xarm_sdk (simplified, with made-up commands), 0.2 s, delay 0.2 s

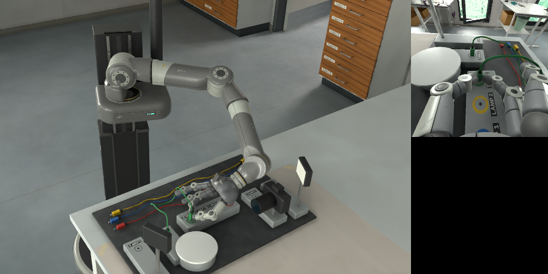R 604 177 78, 20 -85 -48, -97 -25 4, 6, tips 0 -15 174, 30 95 176, 0 14 177, -30 94 176. Base. Camera 1839 -154 1285, -79 23 -57, 25 97 4
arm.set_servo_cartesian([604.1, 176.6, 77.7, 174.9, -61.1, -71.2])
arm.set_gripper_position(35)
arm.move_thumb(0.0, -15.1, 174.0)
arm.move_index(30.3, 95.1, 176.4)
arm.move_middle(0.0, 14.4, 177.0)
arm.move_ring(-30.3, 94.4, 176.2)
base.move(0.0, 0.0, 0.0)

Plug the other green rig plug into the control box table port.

arm.set_servo_cartesian([604.6, 174.1, 64.7, 174.5, -60.8, -70.9])
arm.set_gripper_position(0)
arm.move_thumb(0.0, 19.1, 153.5)
arm.move_index(30.3, 94.1, 176.4)
arm.move_middle(0.0, -37.8, 139.1)
arm.move_ring(-30.3, 93.4, 176.2)
